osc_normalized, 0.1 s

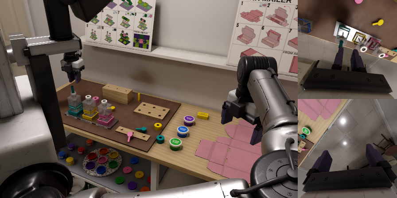R 560 -187 326, 0 0 -100, 0 -100 0, 94. L 289 584 217, 1 1 -100, 70 -71 0, 24. Base. Camera 70 -513 728, 44 74 -51, 87 -50 1

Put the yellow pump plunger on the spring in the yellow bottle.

[0.000, 0.000, 0.000, 0.000, 0.000, 0.000, -1.00, 0.131, -0.055, -0.049, 0.018, -0.027, -0.018, 0.50, 0.000, 0.000, 0.000]
